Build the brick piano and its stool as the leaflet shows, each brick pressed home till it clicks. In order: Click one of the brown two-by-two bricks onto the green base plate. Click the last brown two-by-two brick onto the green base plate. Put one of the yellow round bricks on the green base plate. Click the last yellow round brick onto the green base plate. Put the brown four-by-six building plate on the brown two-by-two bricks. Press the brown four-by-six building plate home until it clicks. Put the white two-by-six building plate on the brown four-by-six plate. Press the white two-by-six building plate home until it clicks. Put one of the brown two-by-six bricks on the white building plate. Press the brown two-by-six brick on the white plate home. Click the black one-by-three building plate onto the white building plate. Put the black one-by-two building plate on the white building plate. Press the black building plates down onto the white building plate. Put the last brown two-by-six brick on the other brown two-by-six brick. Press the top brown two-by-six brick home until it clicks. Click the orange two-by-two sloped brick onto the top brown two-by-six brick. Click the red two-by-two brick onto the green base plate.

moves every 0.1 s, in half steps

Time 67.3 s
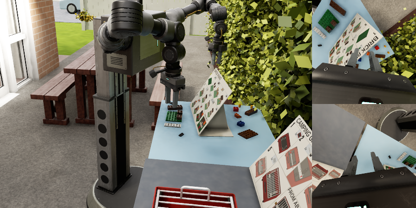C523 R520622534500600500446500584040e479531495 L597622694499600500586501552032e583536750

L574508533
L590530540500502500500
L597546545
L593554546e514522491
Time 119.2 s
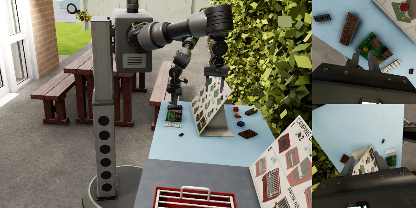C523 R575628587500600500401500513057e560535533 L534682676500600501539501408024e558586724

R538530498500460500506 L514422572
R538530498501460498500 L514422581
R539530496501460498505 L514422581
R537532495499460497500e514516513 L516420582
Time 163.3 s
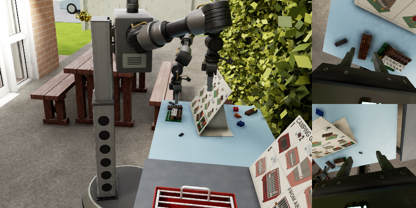C523 R568622588500600500487500401070e558532532 L537687693500600500515500401052e555585742

L496536498
L498532499
L500528500
L500524500
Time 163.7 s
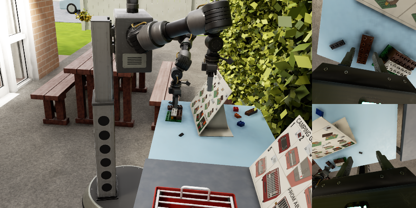C523 R568622588500600500487500401070e558532532 L537694693500600501515501401052e553591741

L500514500
L500506500500500500500
hold
hold
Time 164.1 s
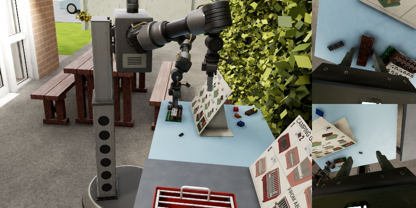C523 R568622588500600500487500401070e558532532 L537696693500600501515501401052e553592741

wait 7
L501500498500500500460
L501500498500500500460
L500500500500500500460
L499498502500500500460
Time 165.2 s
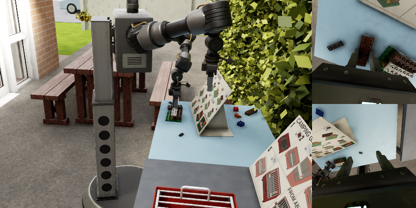C523 R568622588500600500487500401070e558532532 L537696693500600501515501401031e553592741

L499500502500500500469
L500500500
hold
hold
L501470498
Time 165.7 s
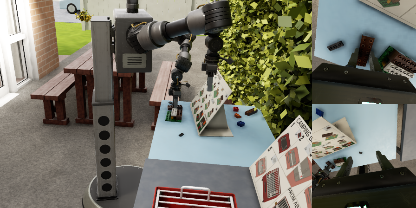C523 R568622588500600500487500401070e558532532 L537695693500600501515501401030e553592741

L502442496
L504430486
L502442477502498501500
L503460473502486501500e517466468
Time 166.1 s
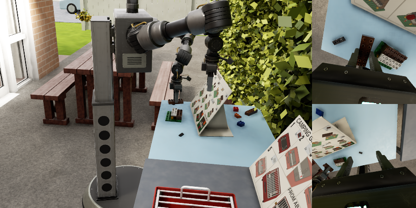C523 R568622588500600500487500401070e558532532 L537683690500600501516501401030e556584739

L504478477500470500500e511480476
L505488480500462500500
L505492480500460500500
L504492477500460500500
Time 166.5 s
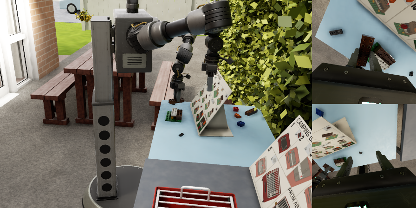C523 R568622588500600500487500401070e558532532 L538680685500600501541501409030e558581734

L503494473500460500500
L505494469500460500500
L507494466500460500500
L507496466500460500500
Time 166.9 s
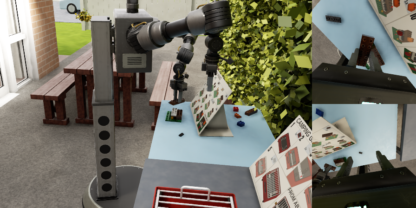C523 R568622588500600500487500401070e558532532 L539679679500600501564501423030e558582730

L507496466500460500500
L506496468500458500500
L505494465498460499500
L507494466498460499500e503496469
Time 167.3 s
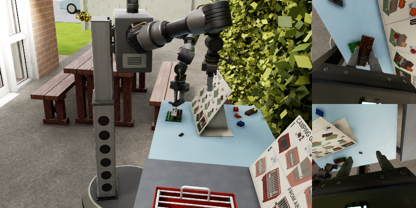C523 R568622588500600500487500401070e558532532 L541678672500600500583501444030e559583724

L507496466500460500500e503498469
L506496468500460500500
L505498469500460500500
L504500476500460500500
